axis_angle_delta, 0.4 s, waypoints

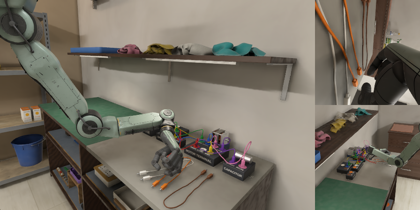R 419 -348 41, -82 -9 -57, 11 -99 0, 10, tips 22 35 129, 23 77 131, 8 52 89, -13 49 80. Base. Camera -25 -810 468, 65 72 -25, 75 -66 3

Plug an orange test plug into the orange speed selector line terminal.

position: -0.5 0.0 -3.2; rotation: 0.05 -0.09 0.99 4.4; gripper: 1.1; thumb: 0.0 0.0 0.0; index: 0.0 0.0 0.0; middle: 0.0 0.0 -0.1; ring: 0.0 0.0 0.0
base: 0.0 0.0 0.0
